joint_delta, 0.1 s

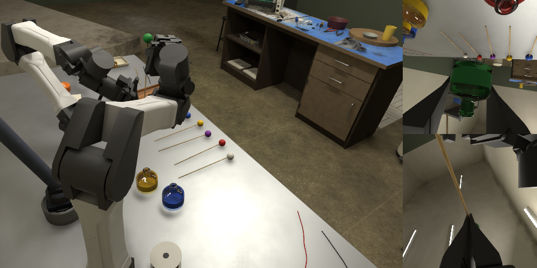R joints 47 4 110 -48 45 27, 279 133 360, -7 96 28, -98 -12 16, 2. L joints 57 -46 141 35 119 21, 245 145 151, 78 -29 -55, 36 93 1, 61. Camera 76 -588 659, 38 71 -60, 90 -42 7

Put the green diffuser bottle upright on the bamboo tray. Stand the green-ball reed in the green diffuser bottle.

R503509499485501508498 L500500500500500500490
